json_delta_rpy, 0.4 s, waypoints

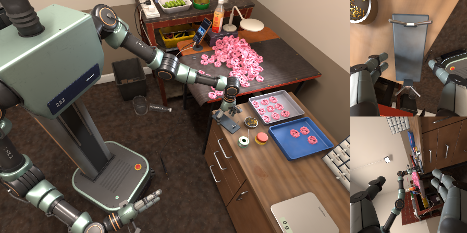R 489 -111 807, 47 88 -6, -23 6 -97, 100, tips 0 -59 146, 12 58 146, -12 58 147. L 581 457 699, 5 0 -100, -40 -92 -2, 87, tips 0 52 146, 12 -51 147, -12 -52 147. Camera 671 -288 1605, -30 54 -79, 88 47 -1

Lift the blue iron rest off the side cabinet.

{"right": {"position": {"x": -0.2, "y": -0.3, "z": 0.1}, "grip": 0.80, "thumb": {"thumb_x": 0.0, "thumb_y": -0.2, "thumb_z": 0.0}, "index": {"index_x": 0.0, "index_y": -0.2, "index_z": -0.1}, "middle": {"middle_x": 0.0, "middle_y": -0.1, "middle_z": -0.1}}, "left": {"position": {"x": -1.9, "y": -19.7, "z": 69.5}, "rotation": {"roll": 0.9, "pitch": -4.3, "yaw": 0.5}, "thumb": {"thumb_x": 0.0, "thumb_y": 0.1, "thumb_z": 0.0}, "index": {"index_x": 0.0, "index_y": -0.5, "index_z": -0.1}, "middle": {"middle_x": 0.0, "middle_y": 1.0, "middle_z": 0.1}}}
